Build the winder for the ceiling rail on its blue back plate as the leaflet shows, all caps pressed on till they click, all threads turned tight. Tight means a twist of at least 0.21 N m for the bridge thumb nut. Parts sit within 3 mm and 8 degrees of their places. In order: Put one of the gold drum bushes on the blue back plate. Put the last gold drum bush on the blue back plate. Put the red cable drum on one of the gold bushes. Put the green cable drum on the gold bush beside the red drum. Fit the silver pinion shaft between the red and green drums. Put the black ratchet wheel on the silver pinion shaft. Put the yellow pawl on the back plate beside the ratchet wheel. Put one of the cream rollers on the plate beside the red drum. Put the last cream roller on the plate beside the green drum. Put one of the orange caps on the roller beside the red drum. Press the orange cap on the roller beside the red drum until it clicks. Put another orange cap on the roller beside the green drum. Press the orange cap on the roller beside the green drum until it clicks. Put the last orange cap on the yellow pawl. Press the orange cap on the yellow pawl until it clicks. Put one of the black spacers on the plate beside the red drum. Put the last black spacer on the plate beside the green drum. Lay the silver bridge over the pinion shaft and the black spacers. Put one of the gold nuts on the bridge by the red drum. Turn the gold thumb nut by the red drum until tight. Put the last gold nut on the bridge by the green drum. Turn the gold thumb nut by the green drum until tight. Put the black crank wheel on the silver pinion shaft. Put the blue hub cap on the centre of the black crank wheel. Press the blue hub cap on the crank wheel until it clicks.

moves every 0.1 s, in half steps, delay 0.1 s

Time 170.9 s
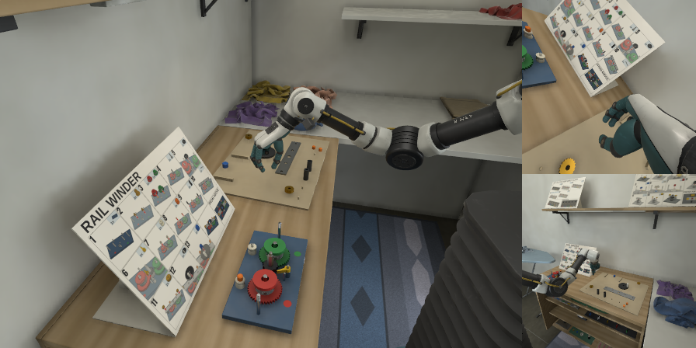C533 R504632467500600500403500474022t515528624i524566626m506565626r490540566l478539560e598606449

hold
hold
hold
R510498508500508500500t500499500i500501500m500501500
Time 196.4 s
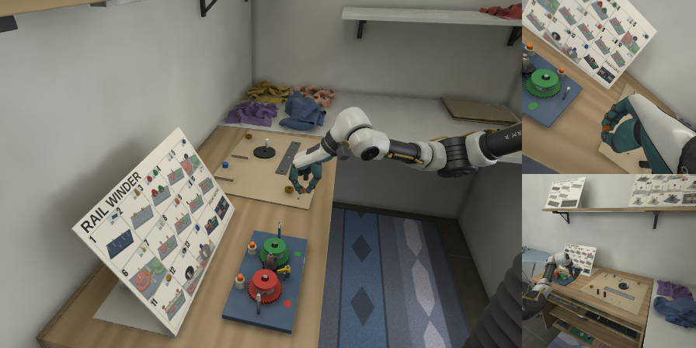C533 R528632434501600499402501519005t514537624i523557625m506557625r490543556l478542551e628609440

R480496412500462502500
R480496412500460500500
R480496412498460500500
R480498412498462500500
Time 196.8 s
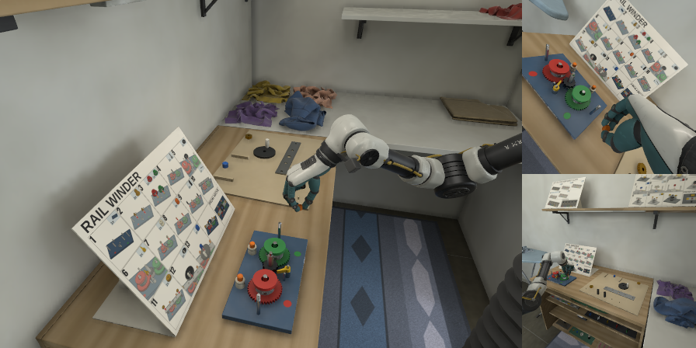C533 R523632416501600500400501490005t514537624i523557625m506557625r490543556l478542551e621615426

R480498412498462500500
R480496414500460500500
R480496414500460500500
R480496412500462502500
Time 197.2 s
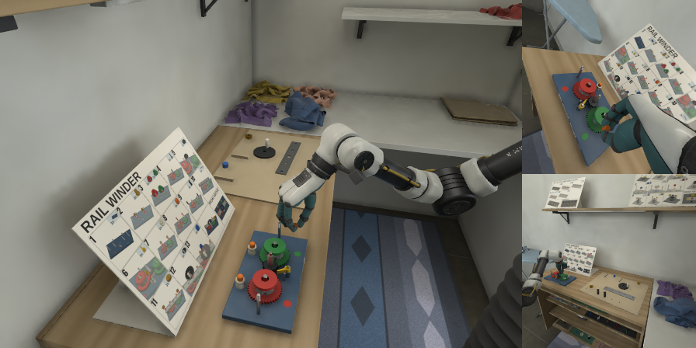C533 R518632396501600499409501459005t514537624i523557625m506557625r490543556l478542551e611616408

R481496418498464502500
R486496437498472500500
R492496457500482500500
R498496478500490500500
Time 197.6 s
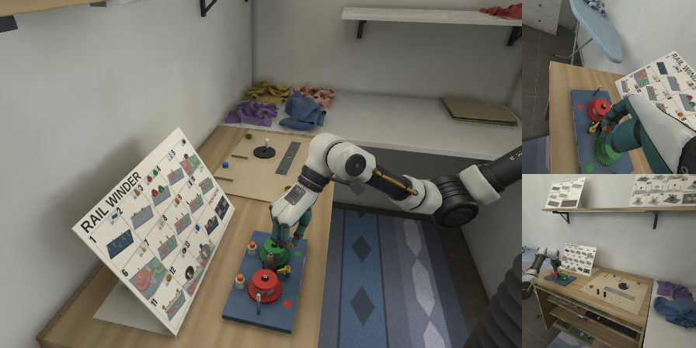C533 R514632383501600499418500442005t514537624i523557625m506557625r490543556l478542551e606614400

R501496492
R502496500
hold
R502500500
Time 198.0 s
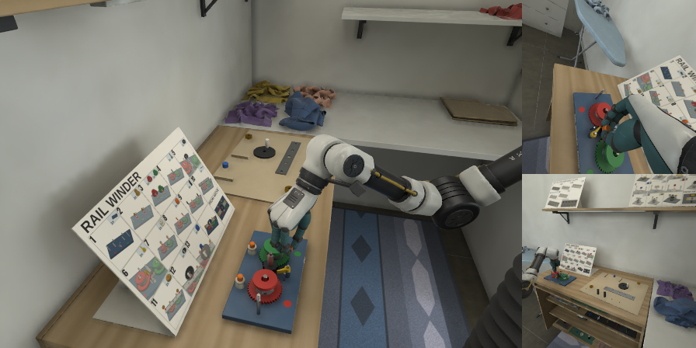C533 R514632381501600499420500440005t514537624i523557625m506557625r490543556l478542551e605614397

R502516498502500502500
R502534498504500499500
R502540498504500499500
R500536500504500501500
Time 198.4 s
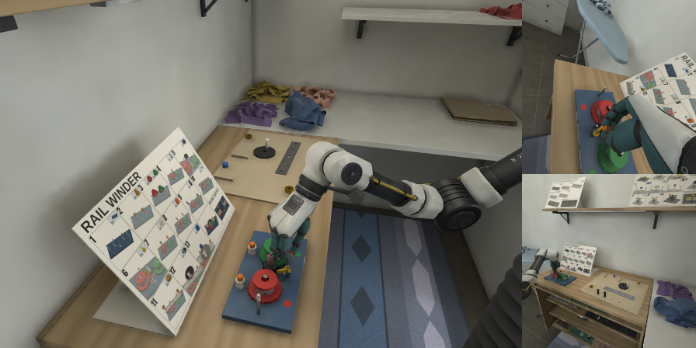C533 R514639381501600501420501440005t514537624i523557625m506557625r490543556l478542551e606615396

R502522500
hold
hold
R504504497
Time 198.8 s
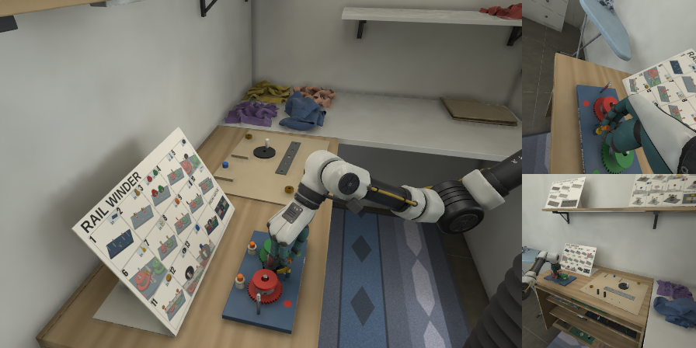C533 R514642382501600502420502440005t514537624i523557625m506557625r490543556l478542551e607616396

R504512497502500498500
R502514498501500496500
R500510498
R502506498
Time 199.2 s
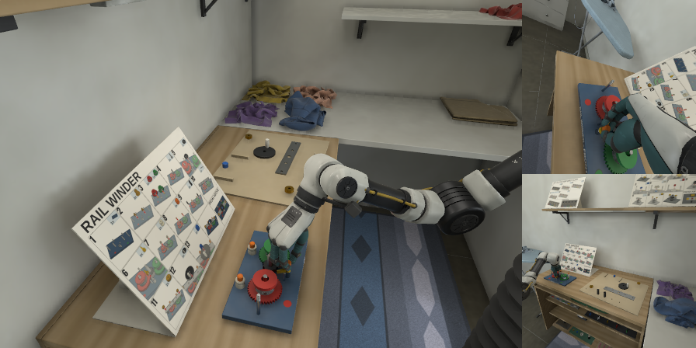C533 R514645381503600502420503440005t514537624i523557625m506557625r490543556l478542551e607616395

hold
R504496499
hold
Rt501508498i500496499m500495498
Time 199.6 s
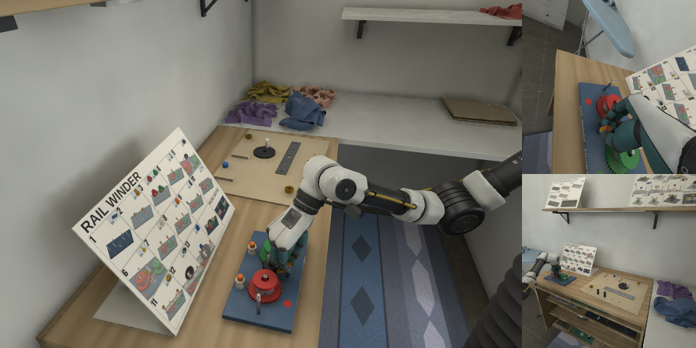C533 R514645381502600502420503440005t514537624i523557625m506557625r490543556l478542551e607616395

Rt500503499i500498499m500498499
Rt500499500i500501500m500501500
Rt500497500i499503500m500503500
Rt500496500i500504500m500504500
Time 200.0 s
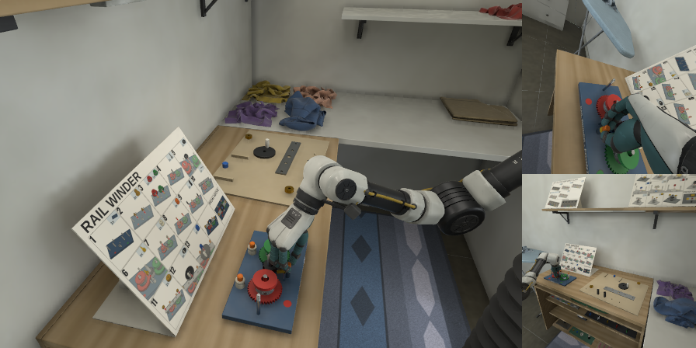C533 R514645381503600502420503440008t514536624i523558625m506558625r490543556l478542551e607616395

Rt500497500i500503500
Ri500501500
Ri500501500m500501500r500500503l500499501
Rt501499500m500501500r500498506l501498505
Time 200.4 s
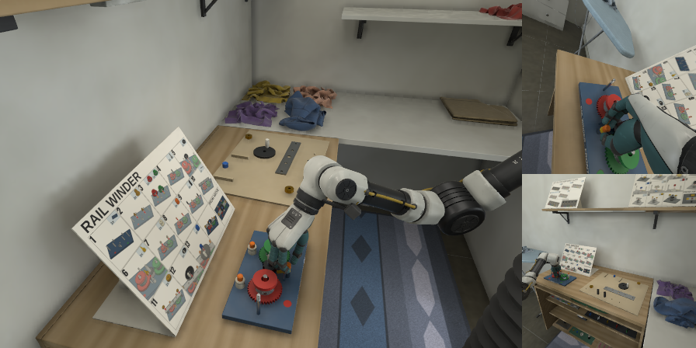C533 R514645381503600502420503440014t514532624i523561625m506562625r490543556l478542551e607616395

Rt501498500i500501500r500499504l501499504
R502494498r500498505l501498503
R502486498l501499503
R500480498498500502500r501498504
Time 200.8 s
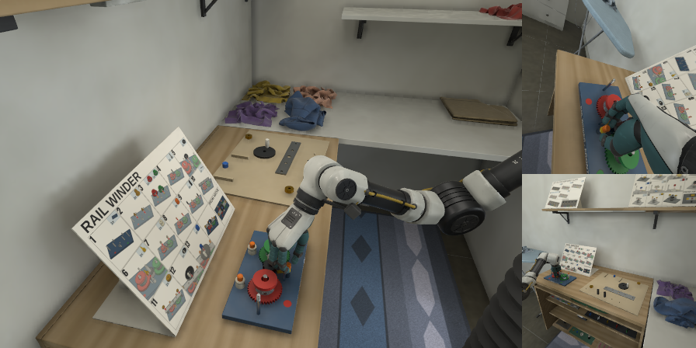C533 R514645381503600502420503440017t515531624i523562625m506563625r490540563l479539556e607616395

R500476498497500505500r500500502
R502478500497500505500i501501500r500500502l500500502
R502486498
R502492498
